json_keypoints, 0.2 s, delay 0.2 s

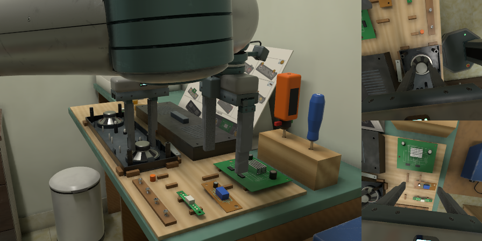R 518 -415 894, 0 0 -100, -15 -99 0, 106. L 459 -179 856, -1 1 -100, -99 14 1, 42. Base. Camera 97 -878 1167, 54 78 -31, 82 -57 -1
{"right": {"points": [518.4, -415.1, 1013.7, 527.3, -352.3, 894.0, 508.9, -476.9, 893.5]}, "left": {"points": [459.8, -180.0, 975.8, 428.4, -175.1, 856.0, 489.3, -183.5, 855.5]}, "base": [0.0, 0.0, 0.000]}

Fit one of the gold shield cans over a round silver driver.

{"right": {"points": [518.5, -415.0, 1013.8, 527.5, -352.2, 894.0, 509.0, -476.8, 893.5]}, "left": {"points": [461.3, -173.1, 1006.5, 430.6, -168.5, 886.5, 491.6, -177.0, 886.4]}}
